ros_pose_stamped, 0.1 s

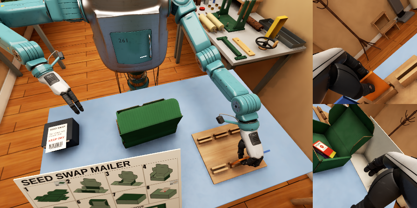R 453 -260 182, 17 12 -98, 80 56 21, 91, tips 15 -6 124, 21 99 125, 4 100 126. L 750 360 78, 21 3 -98, -97 -12 -21, 2, tips 15 -37 124, 21 -54 125, 4 -54 126. Base. Camera 844 7 667, -56 9 -82, 16 99 0
right_pose: {position: {x: 0.4526, y: -0.2598, z: 0.1820}, orientation: {x: 0.461, y: 0.881, z: 0.093, w: 0.047}}
right_gripper: {position: 0.0910}
right_thumb: {thumb_x: 0.0150, thumb_y: -0.0063, thumb_z: 0.1241}
right_index: {index_x: 0.0209, index_y: 0.0995, index_z: 0.1252}
right_middle: {middle_x: 0.0038, middle_y: 0.1000, middle_z: 0.1256}
left_pose: {position: {x: 0.7498, y: 0.3597, z: 0.0782}, orientation: {x: -0.745, y: 0.659, z: -0.070, w: 0.079}}
left_gripper: {position: 0.0024}
left_thumb: {thumb_x: 0.0153, thumb_y: -0.0367, thumb_z: 0.1244}
left_index: {index_x: 0.0214, index_y: -0.0541, index_z: 0.1253}
left_middle: {middle_x: 0.0039, middle_y: -0.0541, middle_z: 0.1255}
base: {forward: 0.0000, left: 0.0000, turn_left: 0.000}

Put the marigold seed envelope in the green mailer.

right_pose: {position: {x: 0.4526, y: -0.2598, z: 0.1821}, orientation: {x: 0.461, y: 0.881, z: 0.093, w: 0.047}}
right_gripper: {position: 0.0911}
right_thumb: {thumb_x: 0.0152, thumb_y: -0.0058, thumb_z: 0.1240}
right_index: {index_x: 0.0208, index_y: 0.0995, index_z: 0.1251}
right_middle: {middle_x: 0.0045, middle_y: 0.0994, middle_z: 0.1253}
left_pose: {position: {x: 0.7499, y: 0.3597, z: 0.0781}, orientation: {x: -0.744, y: 0.659, z: -0.070, w: 0.079}}
left_gripper: {position: 0.0000}
left_thumb: {thumb_x: 0.0174, thumb_y: -0.0570, thumb_z: 0.1167}
left_index: {index_x: 0.0203, index_y: -0.0431, index_z: 0.1205}
left_middle: {middle_x: 0.0045, middle_y: -0.0479, middle_z: 0.1227}
base: {forward: 0.0001, left: 0.0000, turn_left: 0.000}
